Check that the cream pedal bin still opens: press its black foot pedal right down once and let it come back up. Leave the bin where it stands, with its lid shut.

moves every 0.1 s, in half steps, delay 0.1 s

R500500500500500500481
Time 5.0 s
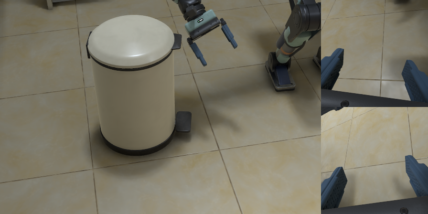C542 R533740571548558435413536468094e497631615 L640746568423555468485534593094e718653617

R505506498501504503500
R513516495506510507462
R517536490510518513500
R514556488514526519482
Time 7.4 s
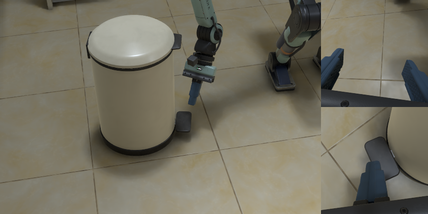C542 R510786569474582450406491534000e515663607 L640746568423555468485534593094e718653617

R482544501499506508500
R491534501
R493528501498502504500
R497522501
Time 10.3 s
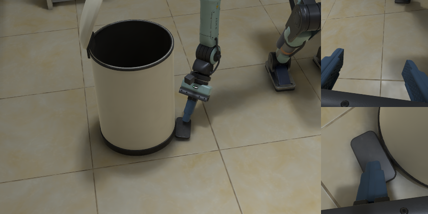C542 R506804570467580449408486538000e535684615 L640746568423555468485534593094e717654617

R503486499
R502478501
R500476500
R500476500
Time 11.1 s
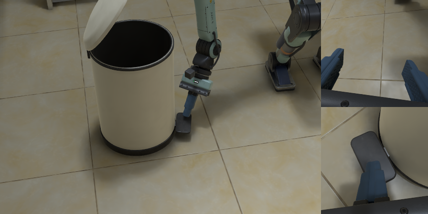C542 R507797570468580450408487538000e526677612 L640746568423555468485534593094e718653617

R498488499
R500486500
R500480500
R504468500500500500524
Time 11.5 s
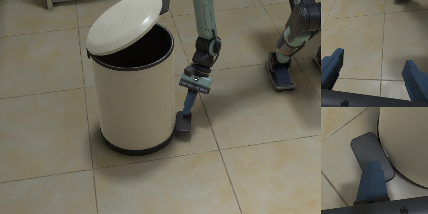C542 R507795570468580450408487538000e524674611 L640746568423555468485534593094e718653617

R512450503e454454496
R527436509501502498540e436452532
R543432512501502498525e429466585
R554434512e442496641
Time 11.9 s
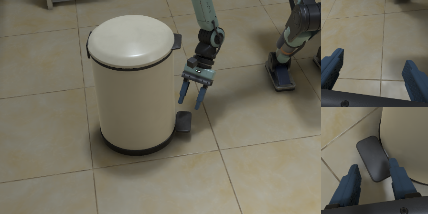C542 R510786571468580450409487538049e517668611 L640746568423555468485534593094e718654617

R561436511500498500524e476534694
R561434509e514552702
R561434509e538552671
R565438511497500501521e537534607
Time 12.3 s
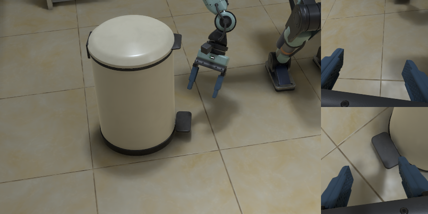C542 R521775573468581451408487538073e510670639 L640746568423555468485534593094e717654617

R571448513e514512543
R569456512e495496496
R558468512e484488471
R540480508e487490470
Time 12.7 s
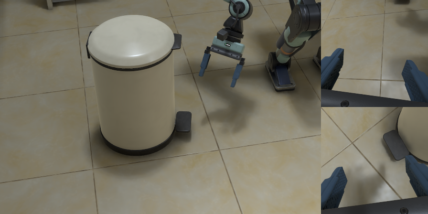C542 R532766575468580450408487538094e514673651 L639746568423555468485534593094e717654617

hold
hold
hold
R500500500
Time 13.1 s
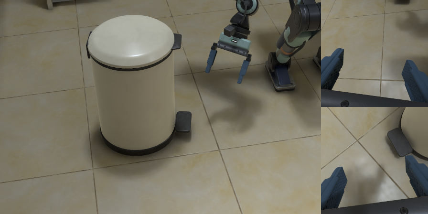C542 R536764576468580450408487538094e512672647 L640746568423555468485534593094e718654617

hold
hold
hold
hold
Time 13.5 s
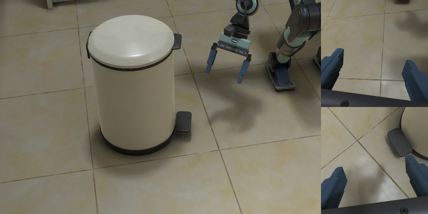C542 R536764576468580450408487538094e512672647 L640746568423555468485534593094e718654617

hold
hold
hold
hold
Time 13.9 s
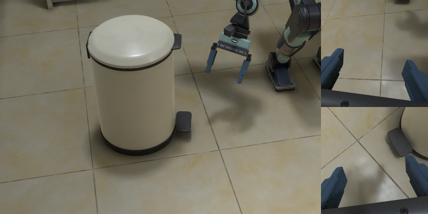C542 R536764576468580450408487538094e512672647 L640746568423555468485534593094e718654617

done
